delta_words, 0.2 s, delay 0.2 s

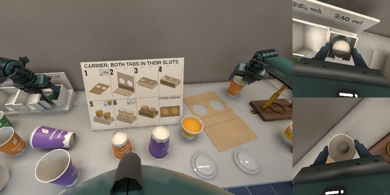R 498 455 573, 19 87 46, 91 2 -41, 78. L -460 438 471, -4 89 45, 100 -1 10, 69. Base. Head -6 46. Camera 557, 0 72 70, 100 0 0

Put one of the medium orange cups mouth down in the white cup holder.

R up 9 close 1 L right 2 up 26 near 7 tipaway 0 open 4
